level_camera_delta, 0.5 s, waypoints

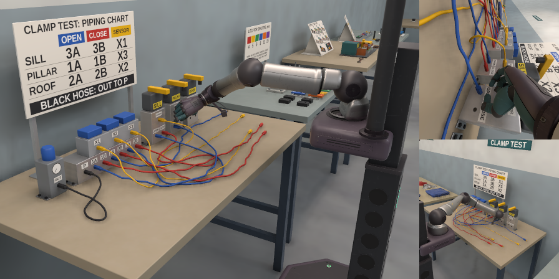R -130 609 1761, -68 67 29, -48 -11 -87, 11, tips 18 29 106, 18 65 108, 7 44 74, -10 41 64, -22 39 58. Base. Camera 671, 1 37 93, 100 -2 0

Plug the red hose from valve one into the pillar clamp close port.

R505481499500500500501t500500500i500500500m500500501r500500501l500500502 B500500500
